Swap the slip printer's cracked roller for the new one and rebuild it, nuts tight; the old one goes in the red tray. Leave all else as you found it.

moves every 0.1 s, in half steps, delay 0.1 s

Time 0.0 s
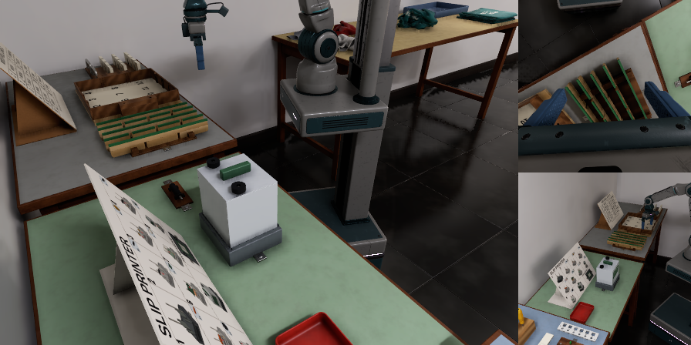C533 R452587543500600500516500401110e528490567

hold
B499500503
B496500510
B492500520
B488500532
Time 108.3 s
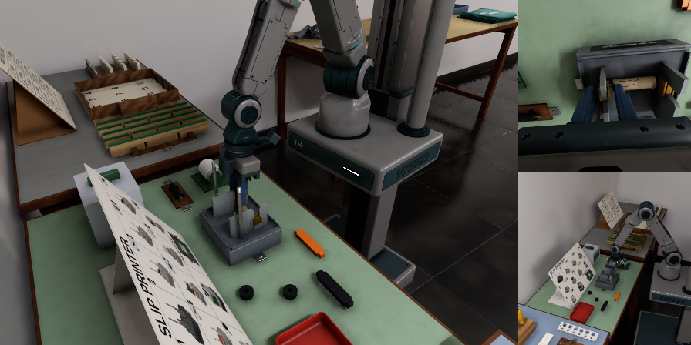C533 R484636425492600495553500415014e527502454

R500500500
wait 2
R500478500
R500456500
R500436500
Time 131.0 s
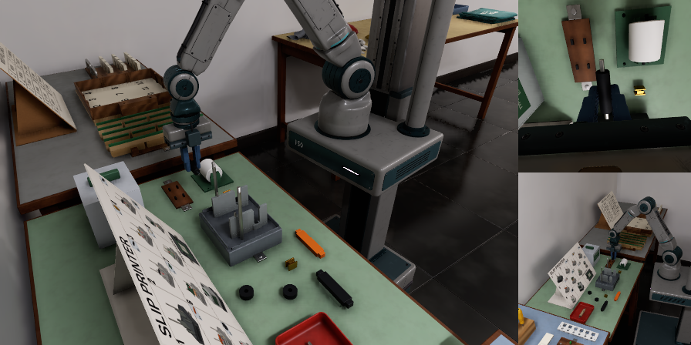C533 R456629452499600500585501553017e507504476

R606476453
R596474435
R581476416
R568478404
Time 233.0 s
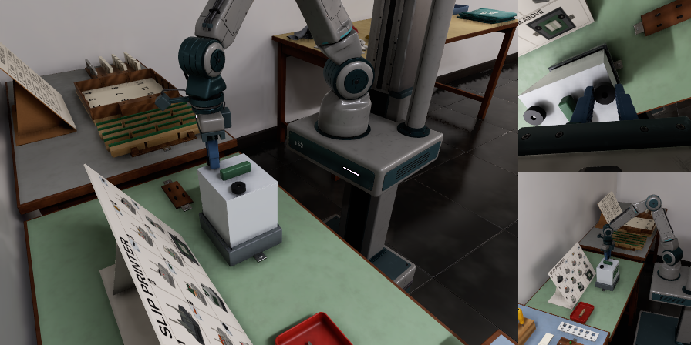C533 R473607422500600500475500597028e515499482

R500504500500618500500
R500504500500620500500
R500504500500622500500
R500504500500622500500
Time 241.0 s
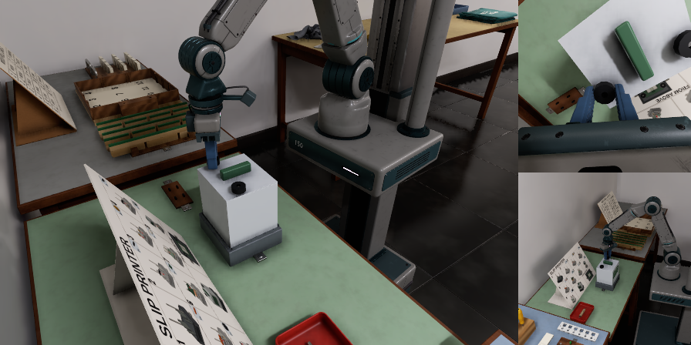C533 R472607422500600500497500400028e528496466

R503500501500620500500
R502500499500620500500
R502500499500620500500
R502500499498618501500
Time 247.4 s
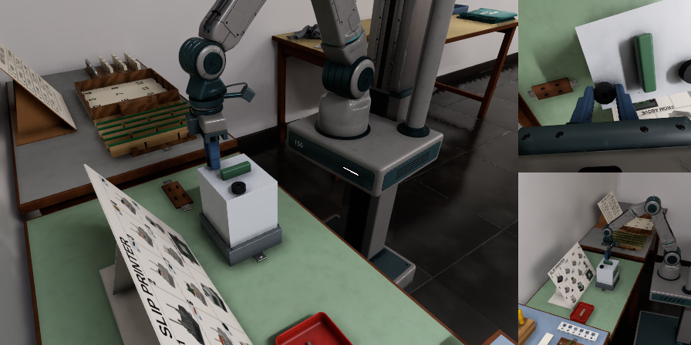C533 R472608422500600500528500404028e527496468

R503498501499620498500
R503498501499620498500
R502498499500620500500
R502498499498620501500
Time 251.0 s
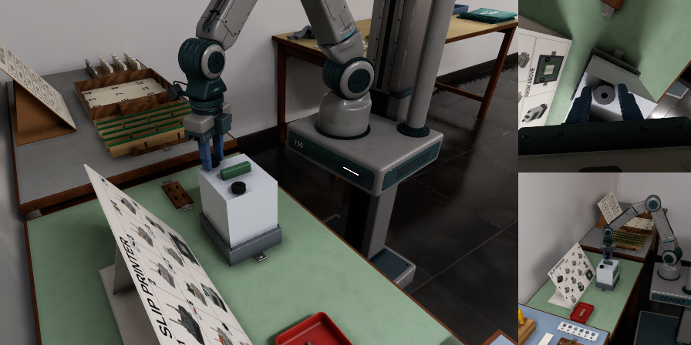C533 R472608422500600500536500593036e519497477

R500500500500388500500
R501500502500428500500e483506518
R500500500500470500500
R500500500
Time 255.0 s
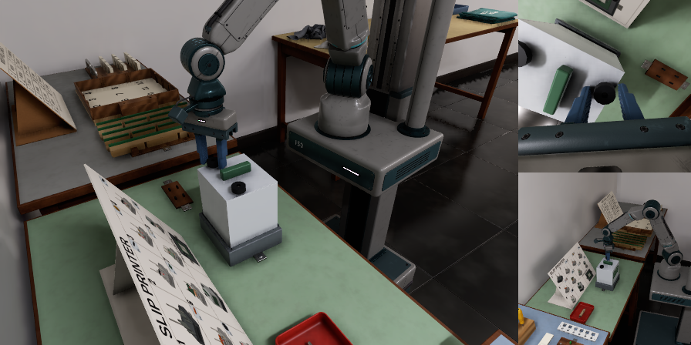C533 R472608422500600500410500545037e535498456

R500500500500474500500
R500500500500430500500
R500498500501396502500
R500498500501382502500
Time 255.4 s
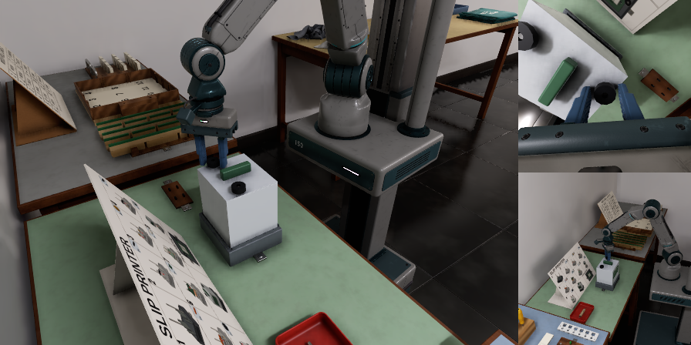C533 R472608422500600500401500516037e535497458

R500500500500380500500
R498500501500380500500
R498500501500380500500
R502500499500380500500
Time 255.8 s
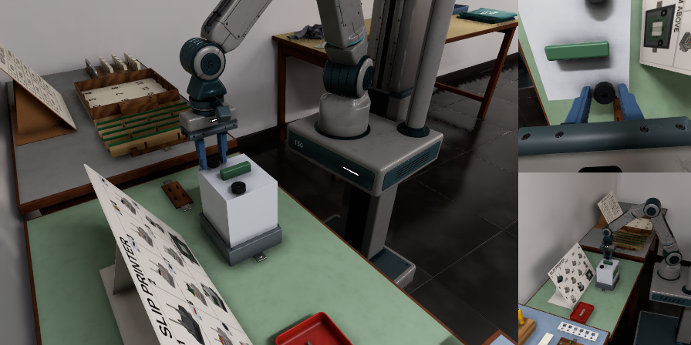C533 R472608422500600500422500437037e532497462

R502500499502380499500
R500500500501380502500
R500500500501380502500
R501500502500382500500
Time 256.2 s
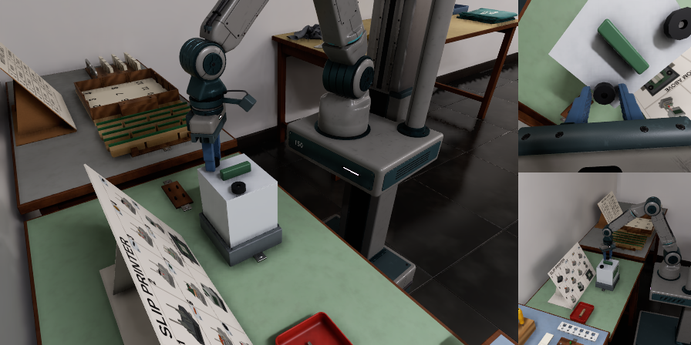C533 R473608422500600500495500400037e529496465

R498500501502382499500
R498500501500380500500
R500500500500380500500
R501500502500380500500
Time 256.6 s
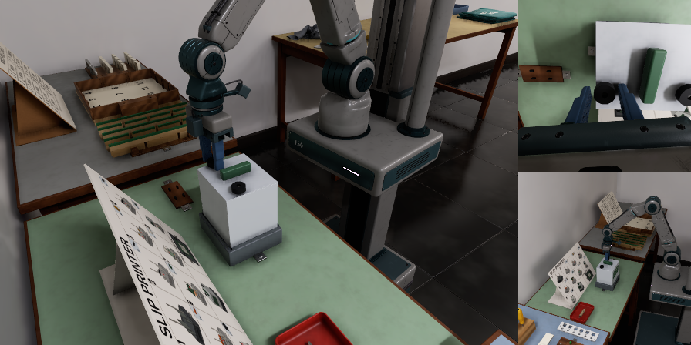C533 R472608422500600500571500429037e526496469

R500500500501380502500
R500500500501380502500
R500500500500380500500
R500500500502382499500
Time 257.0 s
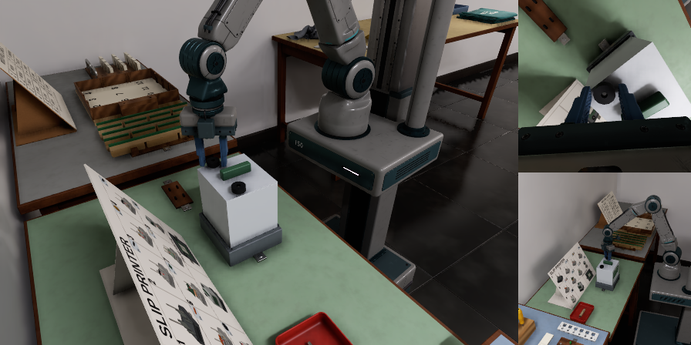C533 R473608422500600500600500505037e523496472

R500500500500382500500
R500500500501380502500
R501500502500380500500
R500500500500380500500
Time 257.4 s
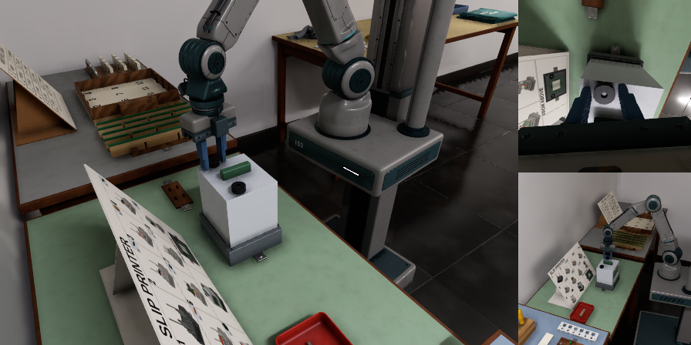C533 R473608422500600500563500578037e520497476

R500500500500406500500
R500500500500450500500
hold
hold
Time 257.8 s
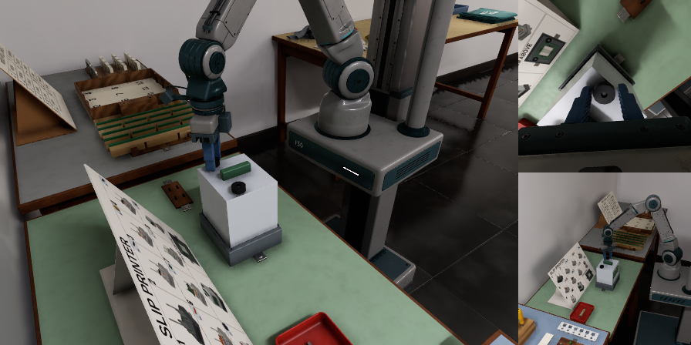C533 R473608422500600500514500599037e517498479

hold
R500500500500500500463
hold
hold
hold
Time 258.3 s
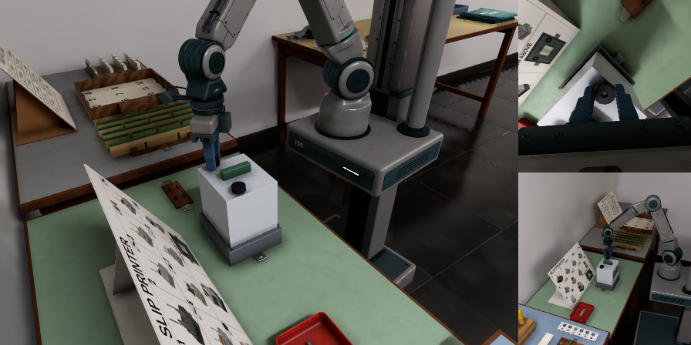C533 R473608422500600500514500599029e517498479

R500500500500526500500
R500500500500570500500
R500500500500604500500
R500500500500618500500
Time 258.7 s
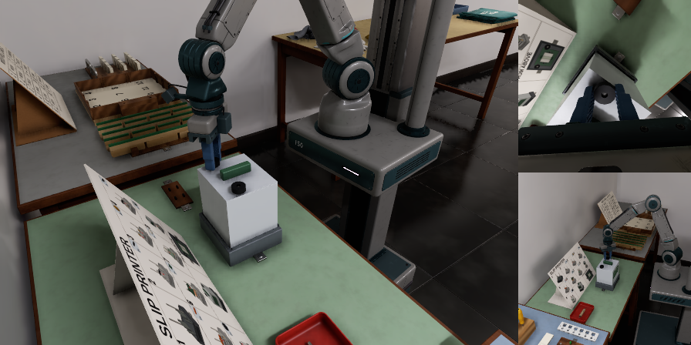C533 R473608422500600500534500594029e518498478

R500500500500620500500
R500500500500620500500
R501500502500620500500
R501500502500620500500
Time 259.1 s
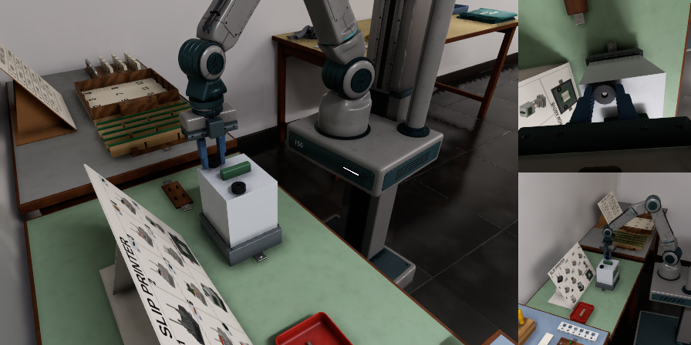C533 R473608422500600500592500538029e521497474

R501500502500620500500
R501500502498620501500
R501500502498620501500
R501500502500620500500
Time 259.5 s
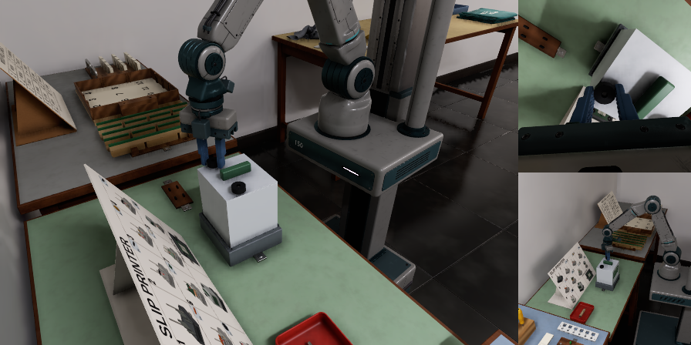C533 R472608422500600500590500457029e525496470

R501500502500620500500
R501500502499620498500
R501500502499620498500
R501500502499618498500
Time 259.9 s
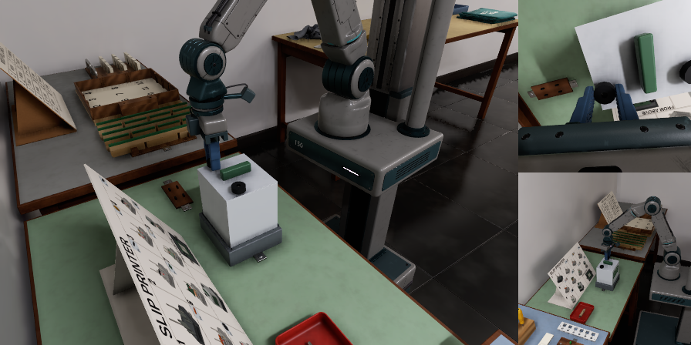C533 R472608422500600500528500404029e528496467

R502500499499620498500
R502500499497620499500
R502500499498606501500
R502500499498584501500
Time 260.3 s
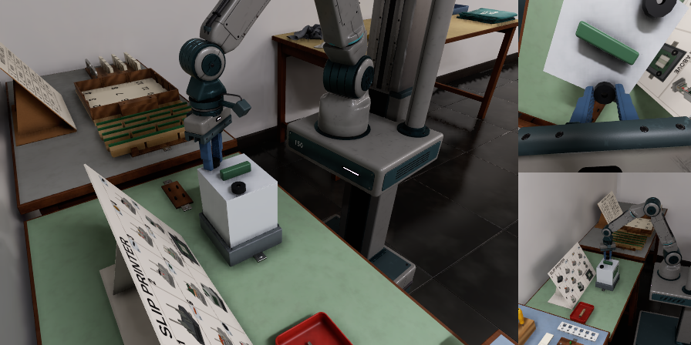C533 R472608422500600501447500415029e530497463

R502500499498566501500
R500500500498558501500
R500500500498556501500
R500500500498556501500
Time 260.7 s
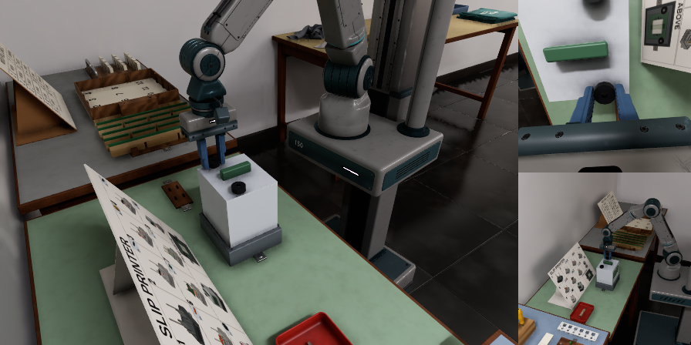C533 R472608422500600501412501452029e532497460

R500500500498558501500
R502500499498558501500
R502500499498558501500
R500500500500560500500
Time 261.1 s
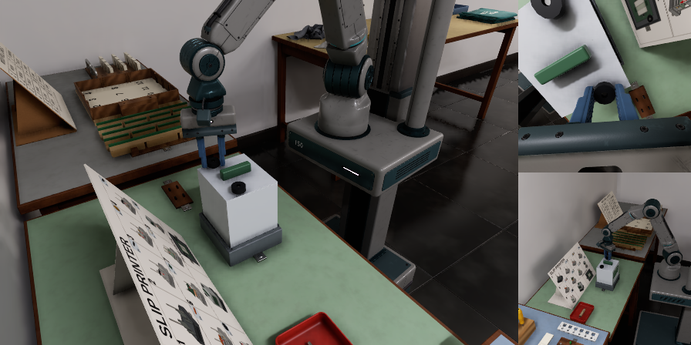C533 R473608422500600500401500489029e534497459

R501500502500560500500
R501500502500558500500
R500500500500546500500
R500500500500528500500
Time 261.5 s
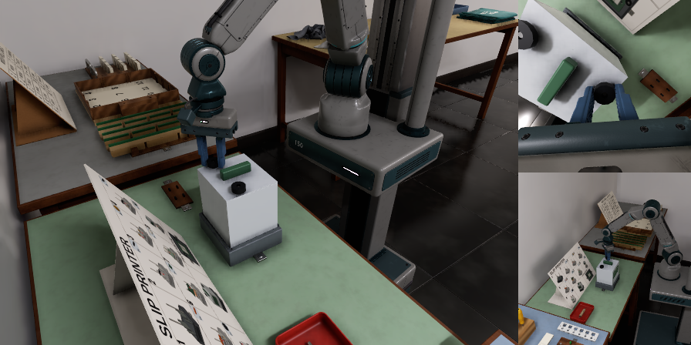C533 R472608422500600500404500528028e535498457

hold
hold
R501500502500504500522
hold
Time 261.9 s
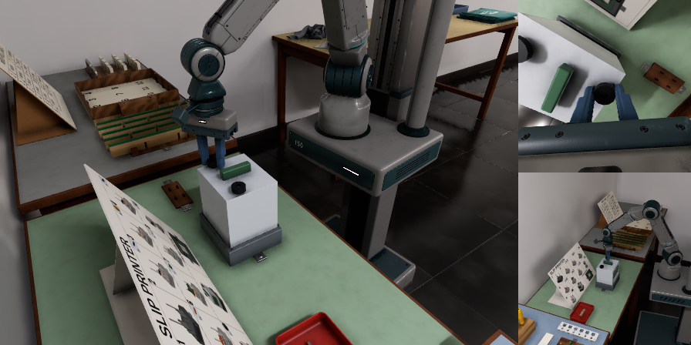C533 R472608422500600500408500538028e536498456

hold
hold
hold
hold
R500482500500498500500
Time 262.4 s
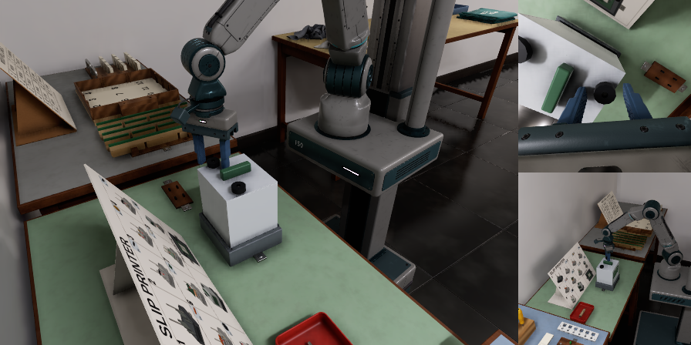C533 R473608422500600500408500540050e536498456

R503462501500496500500
R512438507500488500500
R524426515500480500500
R538426525500472500500
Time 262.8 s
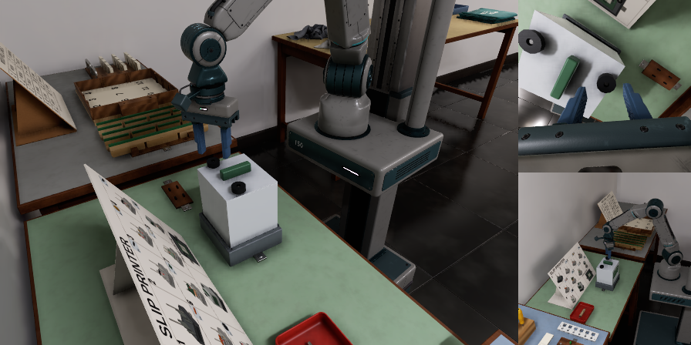C533 R474600423500600500406500535050e538496460

R548442532500472500500
R542472527500476500500
R527496515502482499500
R512506507502490499500
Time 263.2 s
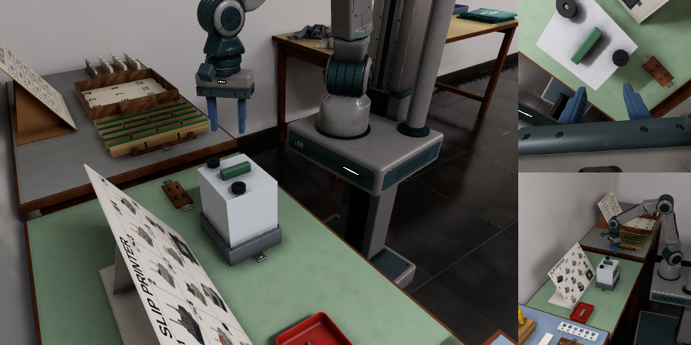C533 R482590429499600500402499517050e546490473

hold
hold
hold
hold
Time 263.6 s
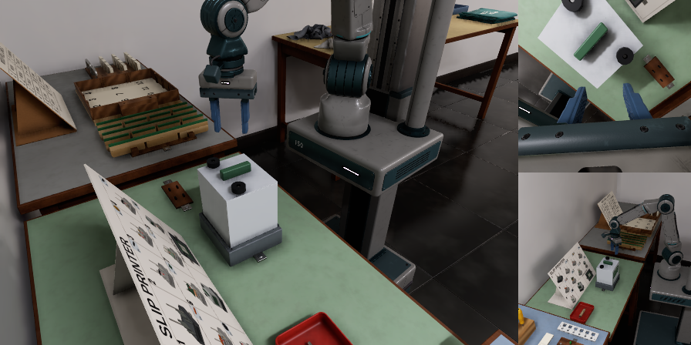C533 R483591429500600500401500515050e546489474

hold
hold
hold
hold
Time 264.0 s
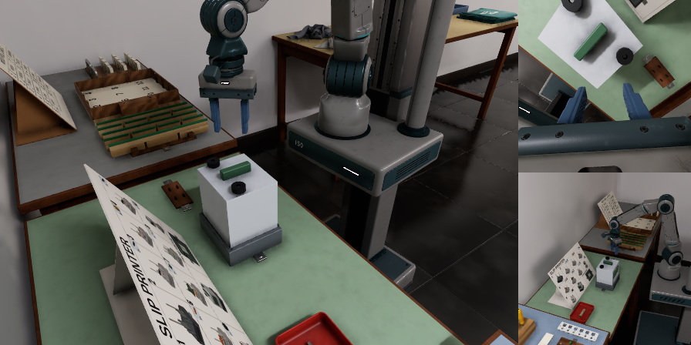C533 R483591429500600500401500515050e546489474

hold
hold
hold
hold
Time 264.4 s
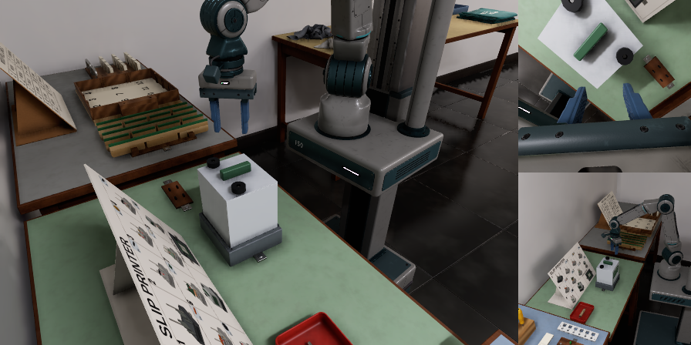C533 R483591429500600500401500515050e546489474

done
